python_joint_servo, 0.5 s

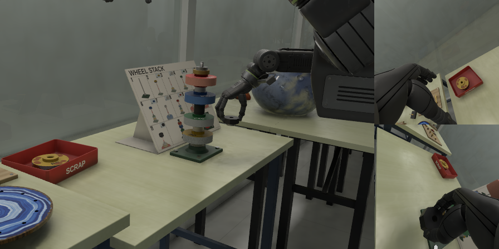R joints -47 63 34 131 68 -53 -5, 356 -348 892, 0 -1 -100, 89 45 0, 40, tips 13 14 104, 17 67 105, 3 67 105, -10 61 102, -23 63 92. L joints 136 2 -117 73 -72 68 -115, 566 -52 1225, 0 0 -100, -100 0 0, 81, tips 13 10 103, 18 -89 104, 3 -90 105, -11 -90 102, -24 -88 86. Torso joints 726. Base. Camera 114 876 1207, 29 -92 -27, -95 -31 5
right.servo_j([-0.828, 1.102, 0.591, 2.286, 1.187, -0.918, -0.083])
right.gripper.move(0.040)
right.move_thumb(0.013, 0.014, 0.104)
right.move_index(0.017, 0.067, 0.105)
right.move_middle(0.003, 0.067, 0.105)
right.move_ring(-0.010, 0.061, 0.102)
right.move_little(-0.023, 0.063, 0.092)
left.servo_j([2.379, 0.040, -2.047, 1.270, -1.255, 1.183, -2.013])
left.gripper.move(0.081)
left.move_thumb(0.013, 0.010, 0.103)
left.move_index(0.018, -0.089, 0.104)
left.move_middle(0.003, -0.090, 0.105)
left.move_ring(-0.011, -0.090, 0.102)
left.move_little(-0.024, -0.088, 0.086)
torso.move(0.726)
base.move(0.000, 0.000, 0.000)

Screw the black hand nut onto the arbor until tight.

right.servo_j([-0.606, 1.409, 0.768, 2.138, 1.801, -1.176, -0.435])
right.gripper.move(0.025)
right.move_thumb(0.015, 0.044, 0.096)
right.move_index(0.017, 0.049, 0.101)
right.move_middle(0.004, 0.057, 0.102)
left.servo_j([2.380, 0.041, -2.047, 1.273, -1.256, 1.182, -2.012])
